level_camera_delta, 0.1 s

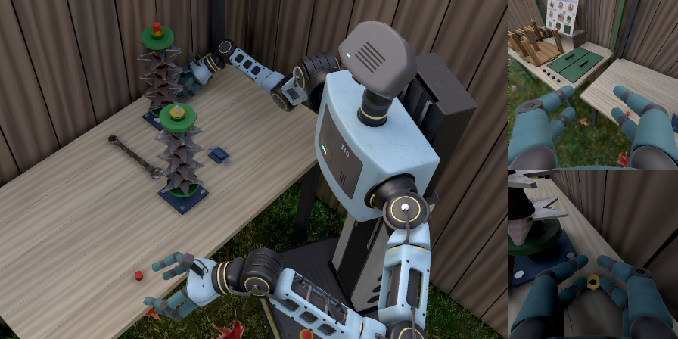R -193 1401 1427, -81 50 -30, -34 0 94, 11, tips 19 -14 131, 19 13 130, -19 16 131, -19 -17 132. L -127 1030 499, -86 50 9, 10 0 99, 54, tips 19 35 131, 19 -35 131, -19 -35 131, -19 35 131. Base. Camera 1429, 4 79 61, 100 -5 0

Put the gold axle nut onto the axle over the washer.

R499501500500500500504t500499500i500503501m500499500r500502500 L500500500500500500499i500500500m500500500r500500500 B500500500
